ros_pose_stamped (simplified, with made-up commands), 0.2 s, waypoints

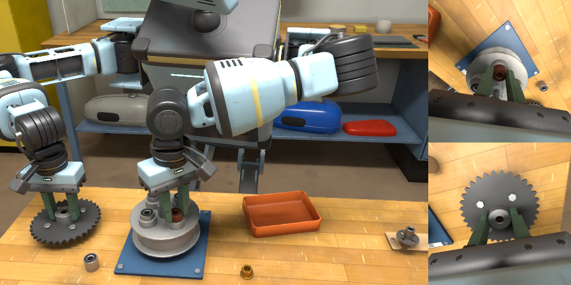R 508 -231 823, 0 0 -100, 16 -99 0, 38. L 521 31 889, -1 -1 -100, 75 -66 0, 24. Base. Camera 1024 226 1344, -85 -20 -49, -23 97 0
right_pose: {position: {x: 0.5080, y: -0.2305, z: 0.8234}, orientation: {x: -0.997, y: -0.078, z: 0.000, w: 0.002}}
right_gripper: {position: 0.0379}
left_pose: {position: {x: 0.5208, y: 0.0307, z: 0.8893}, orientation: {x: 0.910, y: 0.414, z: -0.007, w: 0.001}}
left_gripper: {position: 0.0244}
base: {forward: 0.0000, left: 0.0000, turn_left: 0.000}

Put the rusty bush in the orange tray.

right_pose: {position: {x: 0.5071, y: -0.2312, z: 0.8270}, orientation: {x: -0.997, y: -0.075, z: 0.000, w: 0.001}}
right_gripper: {position: 0.0279}
left_pose: {position: {x: 0.5205, y: 0.0308, z: 0.8976}, orientation: {x: 0.932, y: 0.363, z: -0.005, w: 0.001}}
left_gripper: {position: 0.0000}
base: {forward: -0.0003, left: 0.0002, turn_left: 0.000}
